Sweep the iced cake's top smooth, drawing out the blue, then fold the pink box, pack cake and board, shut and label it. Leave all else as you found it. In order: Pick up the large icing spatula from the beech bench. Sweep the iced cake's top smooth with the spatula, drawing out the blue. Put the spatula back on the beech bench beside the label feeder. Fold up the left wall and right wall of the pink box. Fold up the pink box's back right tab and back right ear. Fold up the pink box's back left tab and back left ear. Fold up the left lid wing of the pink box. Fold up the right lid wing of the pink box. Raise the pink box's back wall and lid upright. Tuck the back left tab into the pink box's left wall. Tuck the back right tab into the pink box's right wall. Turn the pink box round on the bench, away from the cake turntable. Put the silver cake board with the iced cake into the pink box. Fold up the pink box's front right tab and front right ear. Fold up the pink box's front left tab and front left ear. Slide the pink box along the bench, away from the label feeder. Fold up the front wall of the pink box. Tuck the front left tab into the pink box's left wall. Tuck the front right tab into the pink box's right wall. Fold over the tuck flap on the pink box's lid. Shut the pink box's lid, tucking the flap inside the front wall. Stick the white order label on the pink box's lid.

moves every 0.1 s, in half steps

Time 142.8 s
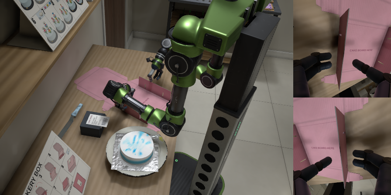C542 R525778603484596477555528579045t500469630i512531631m488531631e607744571 L487778548516596523555472579045t500531629i512469631m488470631e543744481

hold
hold
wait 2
R500500497 L500502500
hold
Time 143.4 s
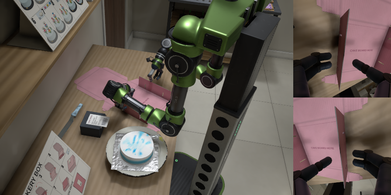C542 R526778603484596477555528579045t500469630i512531631m488531631e607744571 L487778548516596523555472579045t500531629i512469631m488470631e543744481

hold
R502500499
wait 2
R485496531505500496500t500509500i500491500m500491500 L478494528500500503500t500492500i500508500m500509500
R469490562508500494500t500512500i500488500m500488500 L456490559498500504500t500488500i500512500m500512500
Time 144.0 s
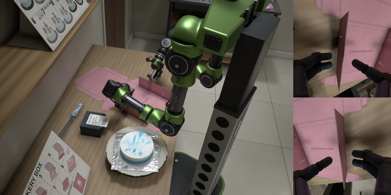C542 R524778605485596479555526579038t500472630i512527631m488527631e606744572 L485778550516596522555473579039t500528630i512472631m488473631e542744481

R455488587510500493500t500509500i500491500m500491500 L438486585i500512500
R450488595511500492500t500504498i500497499m500496499 L432488594497500502500t500496498i500503499m500503498
R448492595511500492500t500503500i500497500m500497500 L437496597497500502500t500498500i500502500m500503500
R447500590513500491500t500504498i500497499m500496499 L447506598495500504500t500496499i500502499m500503499
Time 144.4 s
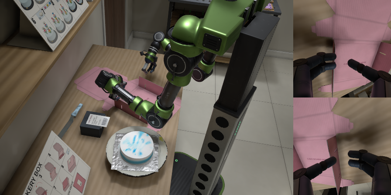C542 R516777621489598484556519580023t500480629i512520630m488520631e594742583 L474777566515597520556475579024t500521629i512479630m488480630e528742491

R445516581513500491500t500509496i500493497m500493497 L463522599t500492497i500507498m500507498
R444536573514500492500t500501500i500499500m500499500 L477538598496500505500t500499500i500501500m500501500
R443558558513500493500t500498502i500500501 L489554597t500502501i500501501
R449570542513500493500t500496503 L496560590498500504500
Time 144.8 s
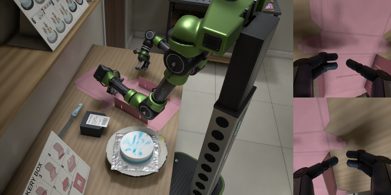C542 R506784633495599491557511581018t500482629i512518630m488517630e584738593 L469784582513598517556478580018t500518629i512482630m488483630e519738501

R466554525 L500546562
R483528510506500498500 L502524530500498503500
hold
hold
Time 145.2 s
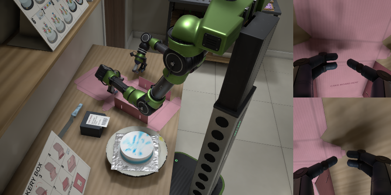C542 R503789636496600494557507582020t500481629i512518631m488518631e580737595 L469788588512598517556480580020t500519629i512482631m488482630e517736506

hold
hold
hold
R503538498503500498500 L503540498
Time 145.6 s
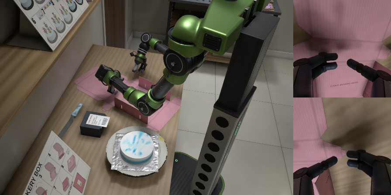C542 R503789636496600494557507582020t500481629i512518631m488518631e580737595 L469789588512598517556479580020t500519629i512482631m488482630e517736505

R505574496506500495500 L505576494
R506584495 L505588494
R504566495 L504572495
R500536493 L500542497
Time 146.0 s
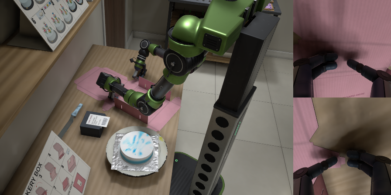C542 R503802635498600497557504582019t500482629i512518631m488518631e579737595 L470801588512598517556479580019t500519629i512484629m488483629e516736506

R495516489 L502520499
R493510487 L503516498i500498502m500498502
R492508486t500497502 Li500497502
R492506486 Li500497503m500497503
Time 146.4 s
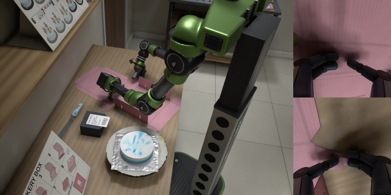C542 R502802634498600497558503582017t500485627i512518630m488519631e579736595 L470801588511598516556481580018t500519629i512484629m488484629e516736506

R493506487t500494504 Li500496503
R495506489502500499500 Lm500496504
R496506491505500496500t500493504m500497500
R497506492510500493500t500493505m500495500 Li500495504
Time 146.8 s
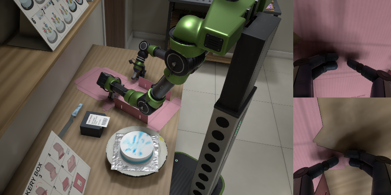C542 R502802633499600499558502582019t500484627i512518631m488522631e579737594 L470801588510598516556481581018t500519629i512484629m488484629e516736506

R497504492515500489500t500492505m500494499 Lm500496504
R497504492515500487500 Lm500495505
R497504492517500485500t500491505m500493498 Li500495505
R497502492518500487500t500490506m500492497 Li500494505
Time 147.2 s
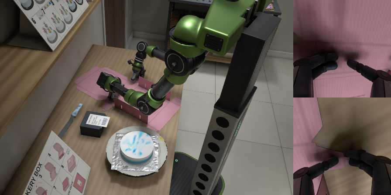C542 R502802633506600508557490581019t500484628i512518631m488522633e578737593 L470801588511598516556481581019t500519629i512484629m488483629e516736506

R498502494516500488500m500492497 Li500494505m500495505
R504504502511500492500t500489506m500491496 Lm500494506
R511506512m500491496 Li500493505
R512510513492500503500t500489505m500492496
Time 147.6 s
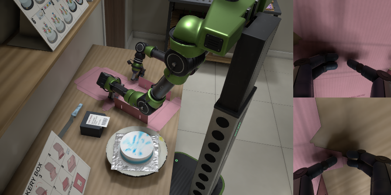C542 R502801634509599513557484581020t500480630i512518631m488515630e577737591 L470801588511598517556480580018t500519629i512484630m488484630e516736506

R511514512483500510500m500494497
R509516509475500516500m500502501 Li500492505m500493506
R506518505474500519500t500495504m500505502 Lm500492506
R502516499479500512500 Li500491505
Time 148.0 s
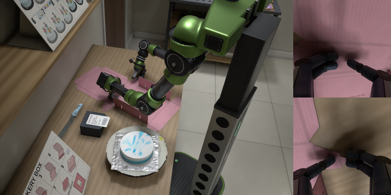C542 R503801635499600500557501582023t500476631i512518631m488515630e579736594 L470801588511598517556480580018t500519629i512484630m488484630e516736506

R497516492t500498503 Li500491505m500491506
R495514486t500499503 Li500491505
R494512485 Li500490505
R494512485505502496500t500497503
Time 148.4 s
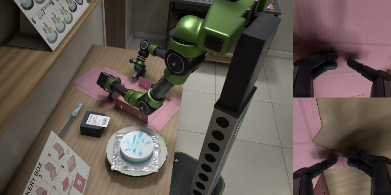C542 R502801634497600496557505582020t500481630i512518631m488519631e579736595 L470801588511598517556480580019t500519629i512483630m488483630e516736506

R495510486508500494500t500496503 Lm500491506
R497510490511500492500
R496508491513500488500 Li500491505
R496508491517500485500t500493504m500496498
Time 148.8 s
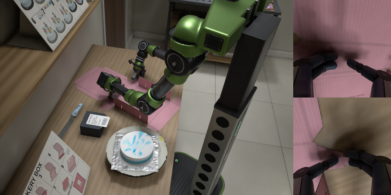C542 R502801633501600503557497582019t500483629i512518631m488521632e579737593 L470801588511598516556480580020t500519629i512482630m488482630e516736506

R496506491517500485500m500495498
R496506491513500491500t500491505m500494498
Rm500493498 Lm500492506
Rt500490505m500492497
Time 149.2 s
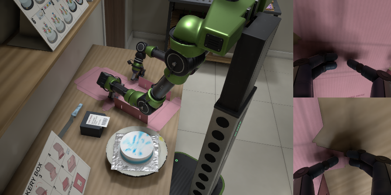C542 R502801633506599509557489581019t500484629i512518631m488522632e578737592 L470801588511598516556480580020t500519629i512482631m488482630e516736506

hold
Rt500489505m500491496 Li500491505
Rm500490496
R499508491500500497500t500489504m500490495 Lm500492506
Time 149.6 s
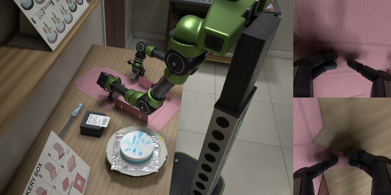C542 R502801633506599510557489581020t500483629i512518631m488521632e578737592 L470801588511598516556481580020t500519629i512482631m488482631e516736506

R497508490505500494500t500489505m500489495
R495508486510500490500
R493508483513500491500t500489505m500489495
R489508481510500493500t500489504m500488494
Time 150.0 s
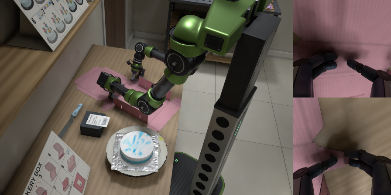C542 R501801632510598515556482581022t500481630i512518631m488522631e577737591 L470801588511598516556481580020t500519629i512482631m488482631e516736506

R488510479503500498500m500487494
R486512478496500501500m500486494
R488514477486500508500t500500501i500499500m500493498
R492518481481500511500t500507497i500497499m500499502
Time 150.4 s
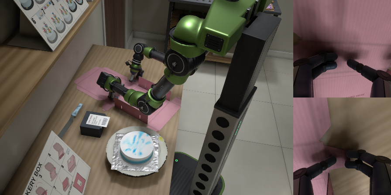C542 R499801629508599512557486581018t500480630i512518631m488512626e576737590 L470801588511598516556480580020t500519629i512482631m488482631e516736507

R496516488479500515500t500506497
R499514491479500515500t500505498i500497499m500504504 Lm500492506
R500512497484500512500
Rt500500501i500500499m500503502
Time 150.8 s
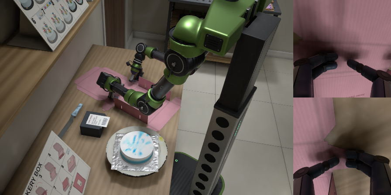C542 R498802628500600501557499582012t500486627i512515630m488514628e577737592 L470801588511598516556480580019t500519629i512483631m488483631e516736506

R502506499t500498502i500501500 Lm500491506
Rt500497502m500503502
Ri500502501
hold
Rt500497502m500504503
Li500490504
hold
Rt500496502
Li500490504m500491505
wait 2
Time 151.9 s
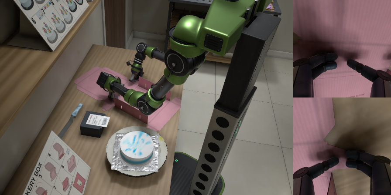C542 R499802628500600501557500582014t500484627i512516630m488515628e578737592 L470801588511598516556480580020t500519629i512482631m488482630e516736506

R502506499497502500500
R503498500489500505500 Lm500491506
R505488504481500511500
R506480505476500518500
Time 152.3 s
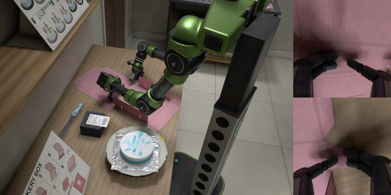C542 R499801628496600494557507582018t500482629i512517630m488517630e578737593 L470801588511598516556480580020t500519629i512482630m488482630e516736506

R507474510474500519500t500499501i500501501
R516478523487500509500
R527484537505500496500
R525490534511500492500
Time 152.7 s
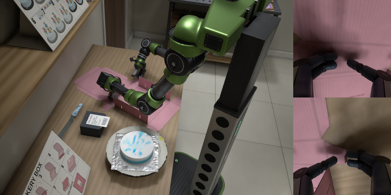C542 R502798632492599489557514581020t500481630i512517631m488518631e580737595 L470801588511598516556480580020t500519629i512482630m488482630e516736506

R514494519510500493500 Li500491505
hold
hold
hold
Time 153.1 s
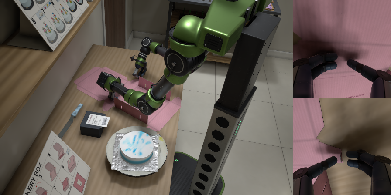C542 R503797634494599491557511582020t500481630i512518631m488518631e580737595 L470801588511598516556480580020t500519629i512482630m488482630e516736506

hold
hold
Li500492505
R497502500
Lm500492506
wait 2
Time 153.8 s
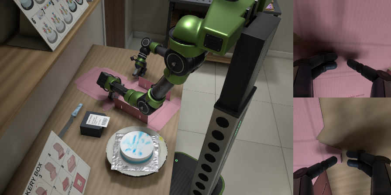C542 R503797634494599492557510582020t500481630i512518631m488518631e580736596 L470801588511598516556480580020t500519629i512482630m488482630e516736506

R495514494503500498500
R495528489506500495500
R493534487
R495528489
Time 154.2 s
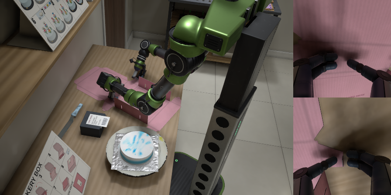C542 R502801633496600494557507582020t500481630i512518631m488518631e579737595 L470801588511598516556480580020t500519629i512482630m488482630e516736506

R492518489500500500500
R489510485497500502500 Lm500491506
R487508482
R489508481495500504500
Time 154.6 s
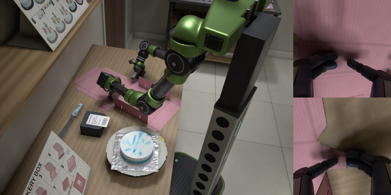C542 R501802631495600493557509582018t500483628i512517630m488518630e579736595 L470801588511598516556480580020t500519629i512482631m488482631e516736506

R491506484495500504500t500497502
R493504487492500503500
R496496491489500505500
R497486492487500507500i500497500m500497500
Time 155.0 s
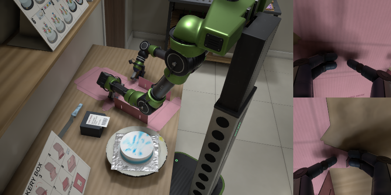C542 R500801630492599489557513581024t500480630i512521632m488521632e579736595 L470801588511598516556481581020t500519629i512482631m488482631e516736506

R497476492487500509500t500500499m500496499
R497464492489500508500t500501499i500495498m500494498
R492458486492500506500i500494498
R488456479i500493497m500493497 Lm500492506
